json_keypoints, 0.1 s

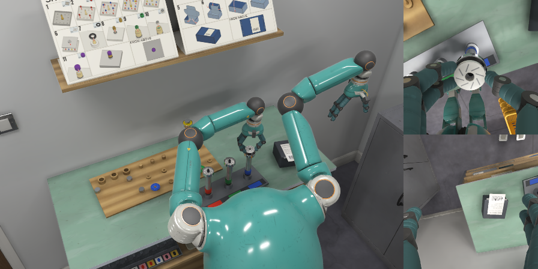R 341 -490 405, 0 0 -100, 0 100 0, 126, tips 0 -75 146, 12 74 147, -12 74 147. L 457 -139 197, 3 1 -100, -23 -97 -1, 34, tips 0 26 145, 12 -26 146, -12 -25 146. Base. Camera -671 374 1376, 72 -19 -67, -26 -96 -1
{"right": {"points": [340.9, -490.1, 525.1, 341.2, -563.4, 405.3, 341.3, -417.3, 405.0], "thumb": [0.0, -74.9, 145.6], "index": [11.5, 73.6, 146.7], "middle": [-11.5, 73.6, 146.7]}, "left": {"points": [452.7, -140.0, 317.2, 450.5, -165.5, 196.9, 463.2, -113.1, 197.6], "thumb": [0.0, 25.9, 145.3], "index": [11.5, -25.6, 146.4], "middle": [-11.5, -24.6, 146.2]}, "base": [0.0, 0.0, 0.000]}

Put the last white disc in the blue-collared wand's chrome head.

{"right": {"points": [340.8, -490.2, 525.2, 341.1, -563.4, 405.3, 341.2, -417.3, 405.1]}, "left": {"points": [452.9, -140.0, 311.7, 452.4, -158.5, 191.5, 461.7, -120.1, 192.1], "thumb": [0.0, 17.4, 142.8], "index": [11.5, -19.6, 144.9], "middle": [-11.5, -18.6, 144.8]}}
